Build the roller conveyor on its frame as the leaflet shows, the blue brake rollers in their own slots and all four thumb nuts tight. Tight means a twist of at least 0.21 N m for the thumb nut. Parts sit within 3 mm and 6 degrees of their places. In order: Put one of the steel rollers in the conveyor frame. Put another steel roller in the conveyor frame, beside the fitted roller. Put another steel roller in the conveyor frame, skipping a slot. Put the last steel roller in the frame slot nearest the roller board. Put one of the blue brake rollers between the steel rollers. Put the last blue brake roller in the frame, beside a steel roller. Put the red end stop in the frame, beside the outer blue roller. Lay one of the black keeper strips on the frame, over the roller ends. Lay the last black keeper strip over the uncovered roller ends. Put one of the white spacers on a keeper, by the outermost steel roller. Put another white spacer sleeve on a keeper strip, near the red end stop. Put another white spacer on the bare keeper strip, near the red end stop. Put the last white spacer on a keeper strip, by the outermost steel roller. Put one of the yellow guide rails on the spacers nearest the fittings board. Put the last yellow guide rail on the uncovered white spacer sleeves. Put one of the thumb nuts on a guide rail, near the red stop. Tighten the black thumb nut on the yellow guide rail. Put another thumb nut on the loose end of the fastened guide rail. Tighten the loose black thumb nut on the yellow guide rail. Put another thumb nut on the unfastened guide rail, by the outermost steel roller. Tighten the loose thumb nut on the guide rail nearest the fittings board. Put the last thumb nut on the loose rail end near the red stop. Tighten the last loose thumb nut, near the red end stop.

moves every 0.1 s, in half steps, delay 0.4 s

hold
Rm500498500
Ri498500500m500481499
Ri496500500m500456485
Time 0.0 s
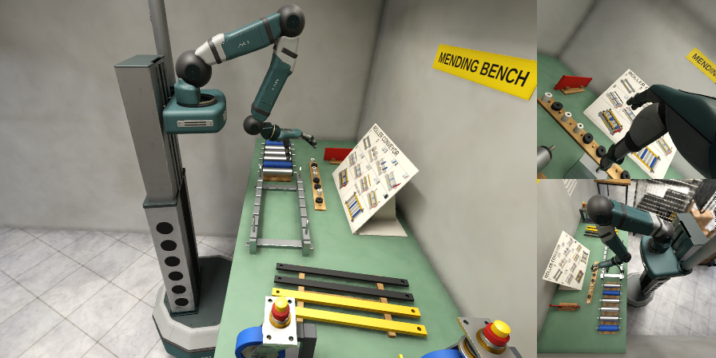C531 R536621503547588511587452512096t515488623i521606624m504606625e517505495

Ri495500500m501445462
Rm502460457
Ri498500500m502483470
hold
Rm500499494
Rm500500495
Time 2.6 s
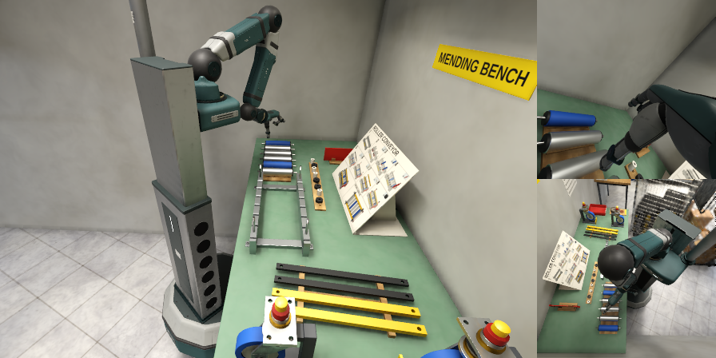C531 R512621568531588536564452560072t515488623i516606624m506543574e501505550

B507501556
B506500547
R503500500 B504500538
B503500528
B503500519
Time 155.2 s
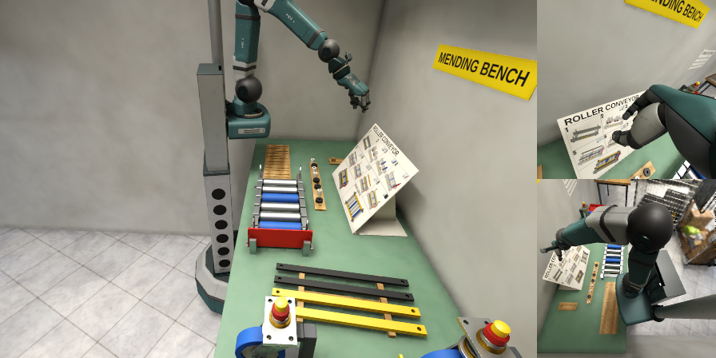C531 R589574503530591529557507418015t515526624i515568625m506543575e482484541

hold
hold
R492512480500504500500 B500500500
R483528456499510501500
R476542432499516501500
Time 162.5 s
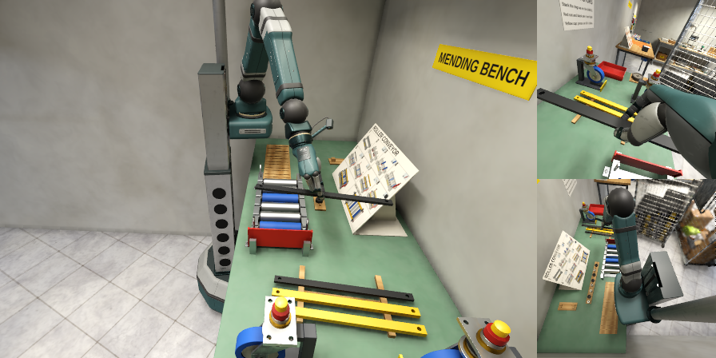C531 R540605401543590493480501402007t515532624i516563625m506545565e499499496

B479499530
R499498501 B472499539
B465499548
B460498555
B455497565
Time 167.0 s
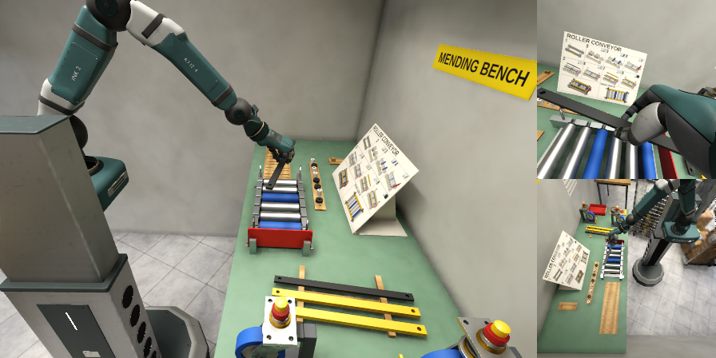C531 R514605448511590542596501471007t515531625i516563625m506545565e417499416

B462499527
R500500503 B470499519
B478499514
R501500499 B486500510
B493500504
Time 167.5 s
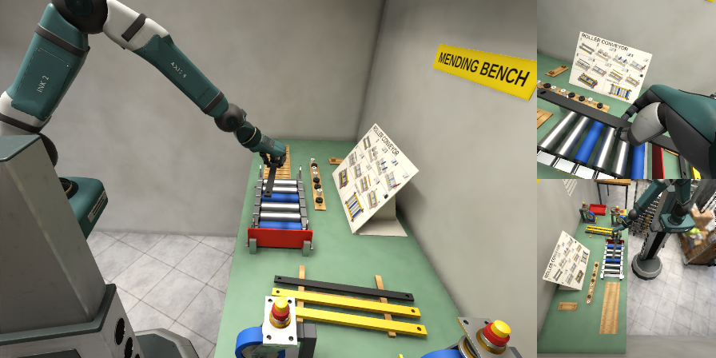C531 R507605441505590543599502485007t515531625i516563625m506545565e415499394

hold
hold
R499500501
hold
hold
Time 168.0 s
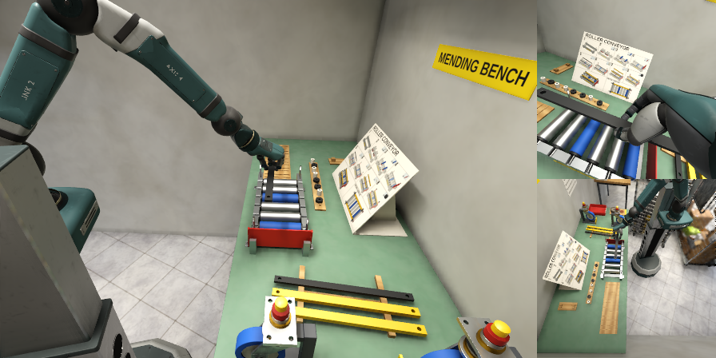C531 R505605436503590543600501490007t515531625i516563625m506545565e416499386

hold
hold
hold
R521512510
R546526522
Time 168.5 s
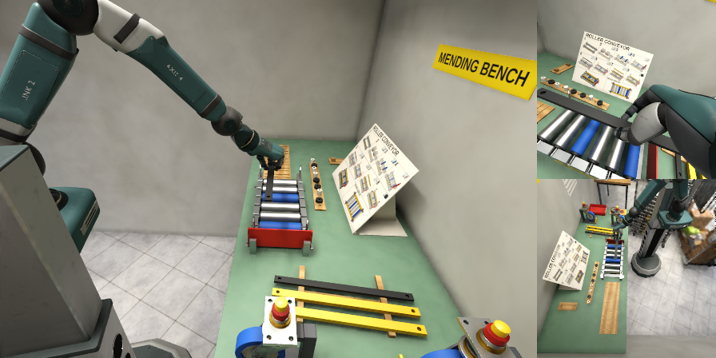C531 R505605436503590543600501490007t515531625i516563625m506545565e416499386

R568542534500498497500
R580550540
R585554543
R588554543
R578552539500500497500t502505498
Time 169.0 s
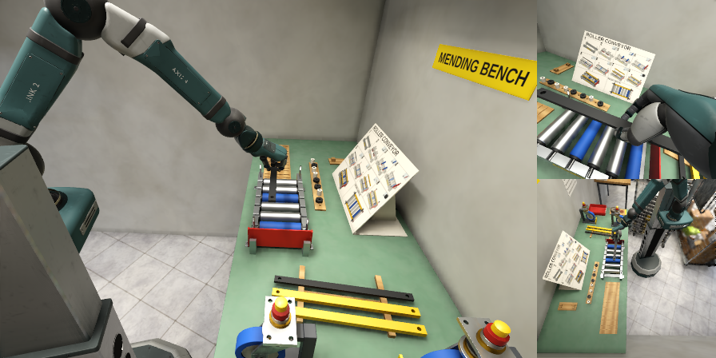C531 R507606438503590543600501491007t515531625i516563625m506545565e420502388

R563548531502498496500
R538540516
R517534506
R506520500
hold
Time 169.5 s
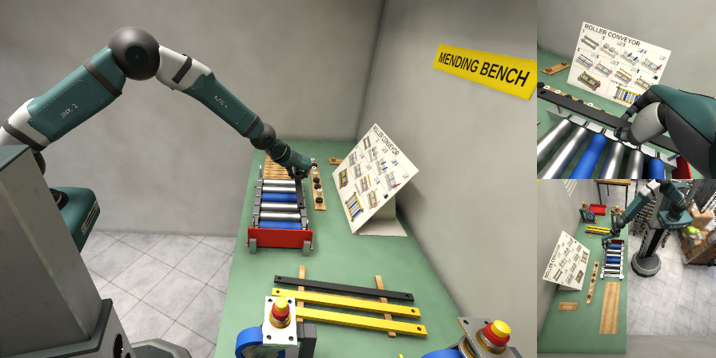C531 R530621450503590543600501492007t516532624i516563625m506545565e436522396

hold
hold
hold
R500498500500500500500t499505499
hold
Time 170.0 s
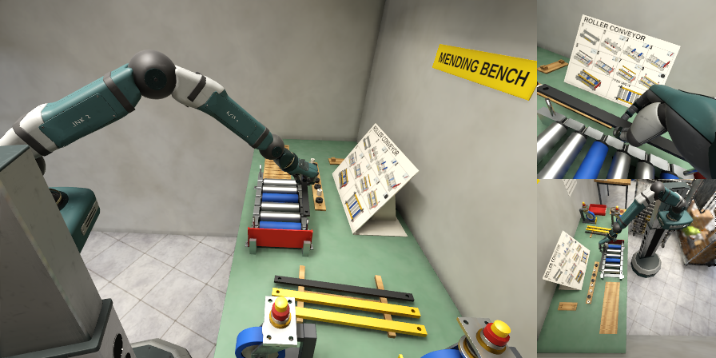C531 R535628452504590543600499492007t517532624i516563625m506545565e440530398

hold
R500502500499498499500
hold
R499504499497496497500
R499502499499496496500
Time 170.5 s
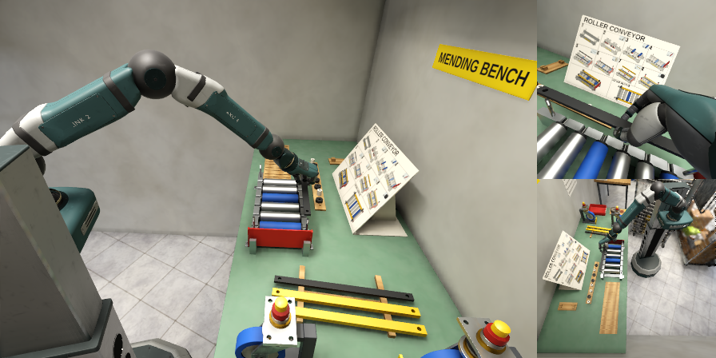C531 R535628452504590543600499492007t516531624i516563625m506545565e440530398

R499504499499496496500
R500502500497496497500
R500502500
hold
hold
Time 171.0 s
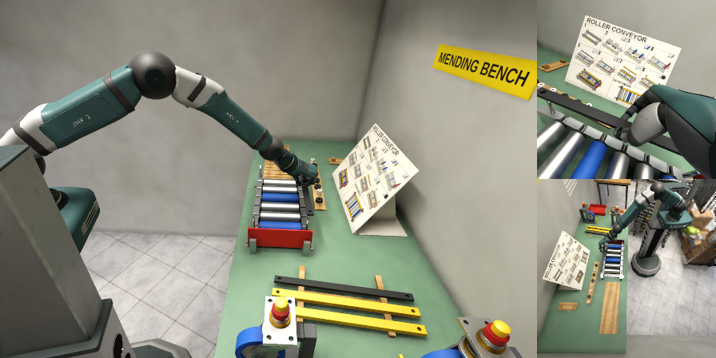C531 R535629452505590542600497495007t515531624i516563625m506545565e440530398

hold
hold
hold
hold
R499506499504506504500
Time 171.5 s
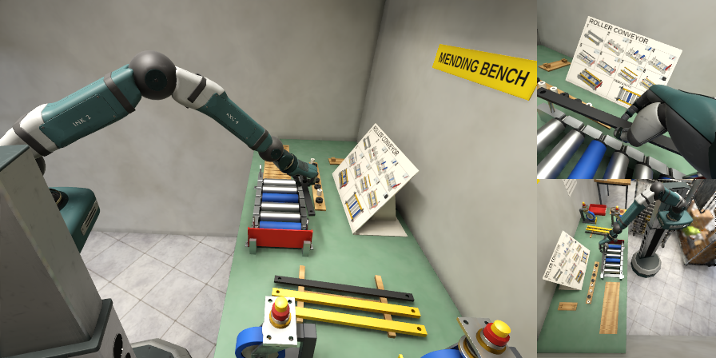C531 R535629452506591541600495496007t515531624i516563625m506545565e440530398

R500512497507510507500
R500512497506508506500
R500508497
R501504499
R503502500
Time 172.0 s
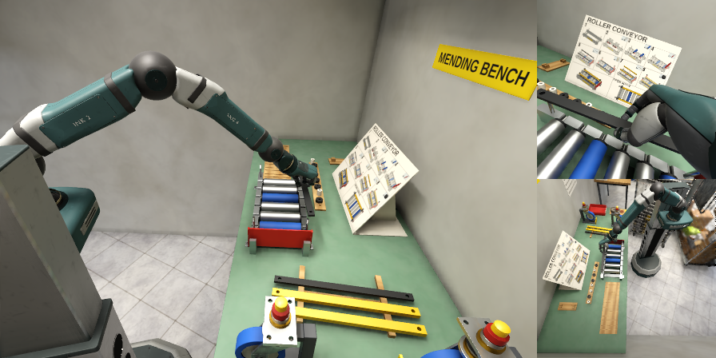C531 R535630452505591542600497495007t515531624i516563625m506545565e441530398

R500502503
R497504503
R496504501
R499502499
R499502499
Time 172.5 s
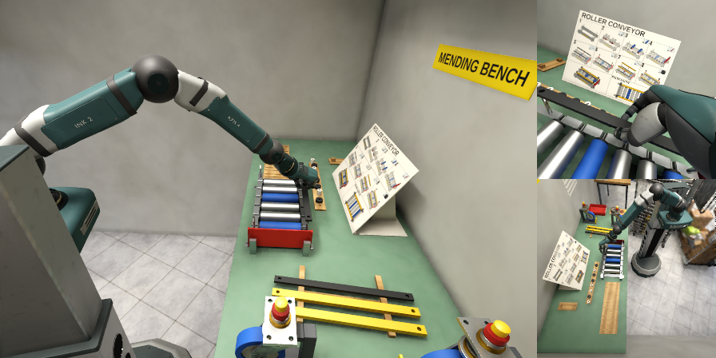C531 R536632451505590544600499491007t515531624i516563625m506545565e441532398

R501504499
hold
hold
hold
R500500500500500497500
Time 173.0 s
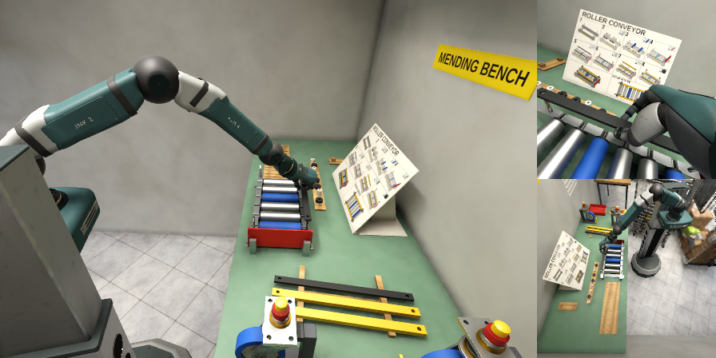C531 R535633452504590544600499491007t515531624i516563625m506545565e441532398

R501502499499498496500
hold
R500502500500500500500
R499502501500502503500
R497502500500502506500
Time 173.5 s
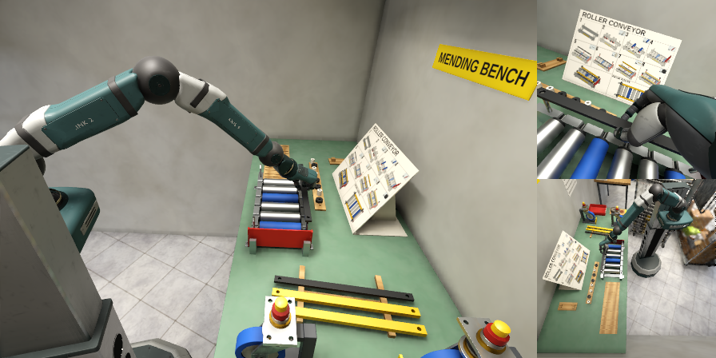C531 R536633452505590544600498492007t515531624i516563625m506545565e442533398

R497502500500502506500
R499504501
R500504500501500499500
R501502499502498496500
hold
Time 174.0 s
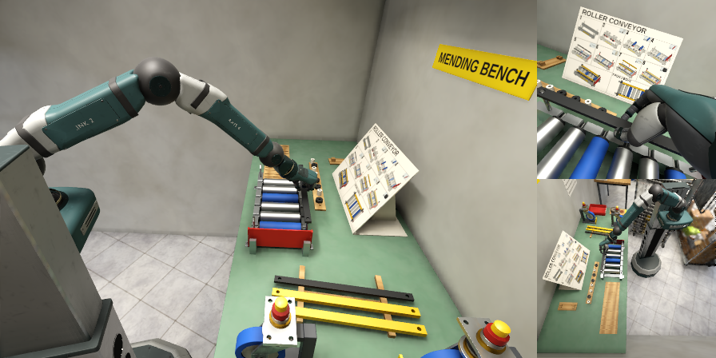C531 R535634452504590544600500491007t515531624i516563625m506545565e442533398

R500500500
R500500500500500500500
hold
hold
R499506499
R499514499
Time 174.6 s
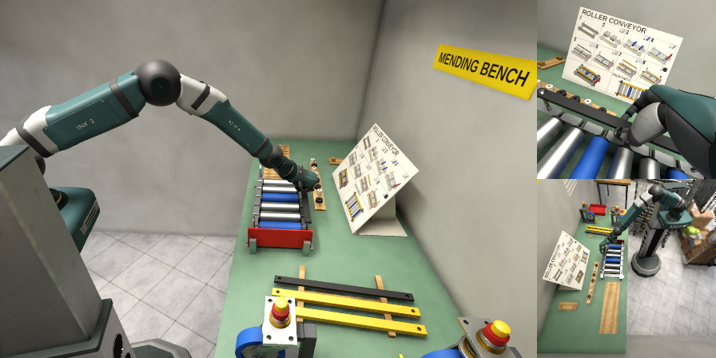C531 R536635452505590544600499491007t515531624i516563625m506545565e442534398

R500514497
R501510499
R497508500
R496508501
R496510501
R497510500
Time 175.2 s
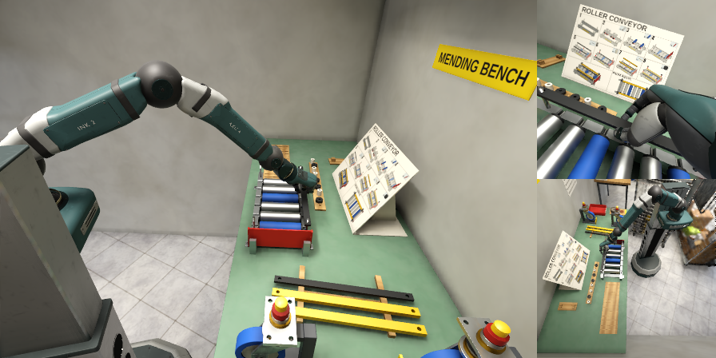C531 R535637452505590544600499491007t515531624i516563625m506545565e443535399

R499512499
R500512500
hold
Ri500495499
hold
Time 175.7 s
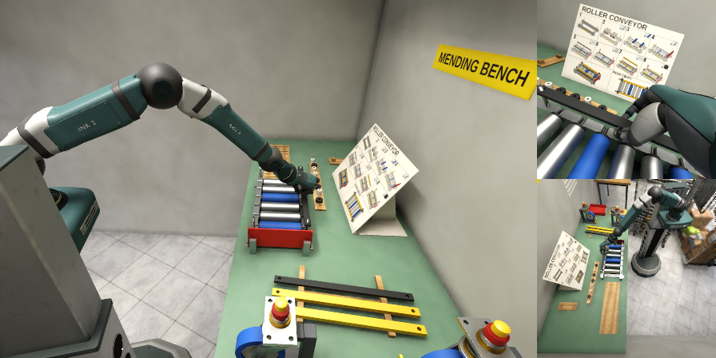C531 R535638452505589544600498491007t516532624i516563625m506545565e443536399

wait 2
R500500500500498497500
R501502501500498494500
hold
R500502500
R499502499500502503500t501504499
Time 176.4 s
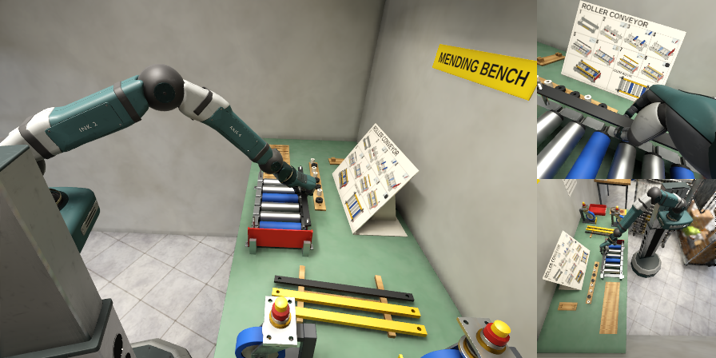C531 R535639452505590544600499491005t516533624i516561625m506545565e443537399

R496502498500502508500
R496502498
hold
R500500500500500497500t500502500i501496499
R503502500
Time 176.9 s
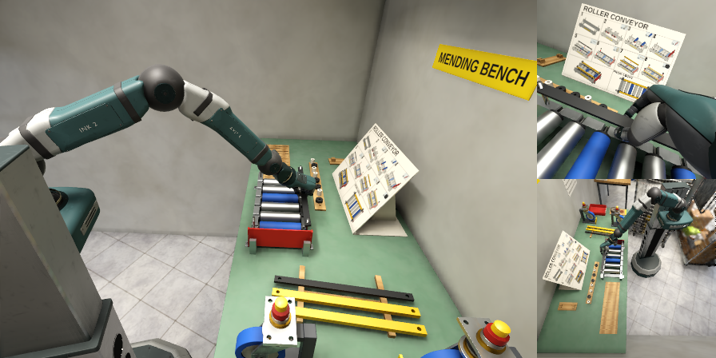C531 R535640452506589544600497492004t515533624i516560625m506545565e443537399

R501502499500498497500
R500500500i500496499
Rt500503499
hold
hold
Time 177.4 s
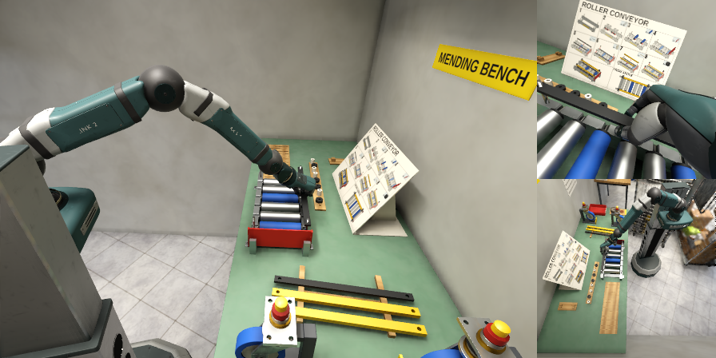C531 R535641452505590544600499491002t516535624i516559625m506545565e443537399

R501500499500500497500
R503502497500498494500
hold
R499502499
R497502500500502506500t500503500
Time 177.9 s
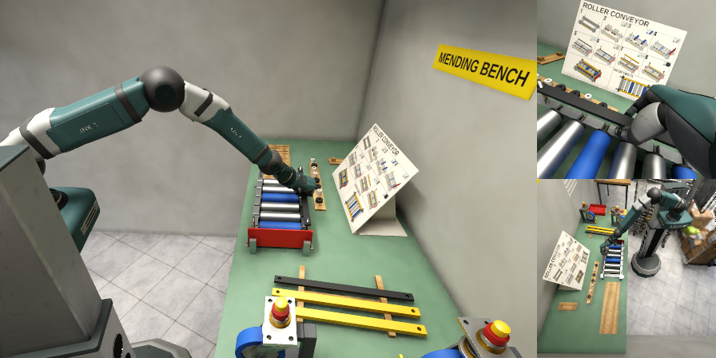C531 R535641452505590544600498492001t516535624i516558625m506545565e443537399

R494500503500504511500
R494500503501504510500
R499500501t500503499i500497499
R500502500500500497500t500503499
R501502499500498494500
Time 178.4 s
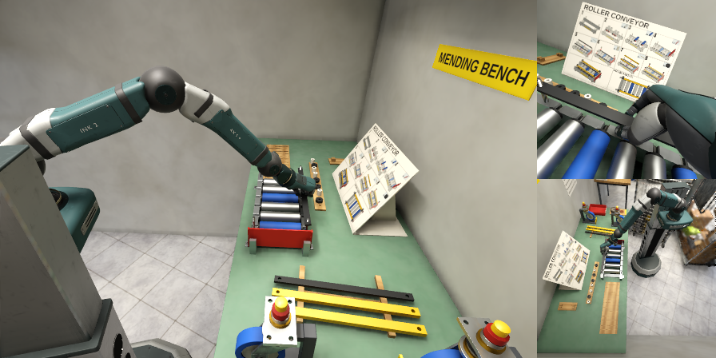C531 R535641451506590544600497492000t516536623i516557624m506545565e444538399

R501502499500498494500
hold
hold
hold
R501500499500498497500
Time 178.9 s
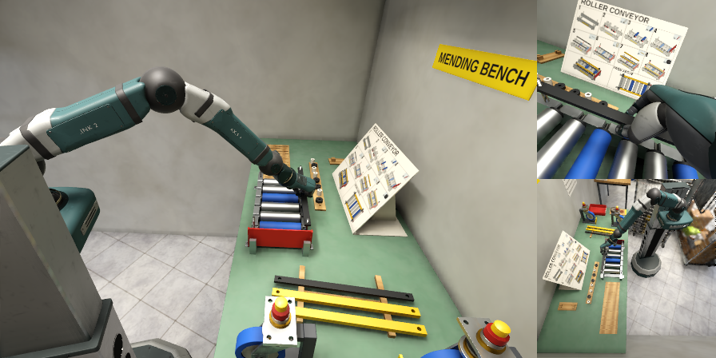C531 R535642452504590544600500491000t516538623i516557624m506545565e444538399

R503502500500498494500
hold
R500502500i500498500
R496502498500502506500
R494500497500504511500
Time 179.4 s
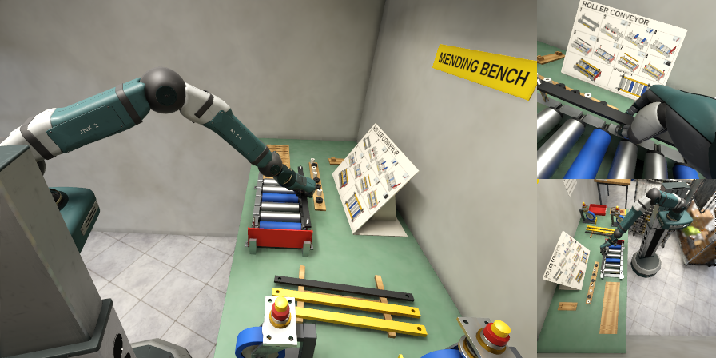C531 R535642452506590544600498492000t516538623i516557624m506545565e444538399

R496500498500504511500i500497499
hold
R500502500500500497500i501496499
R500502500500498494500
R500502500500498494500
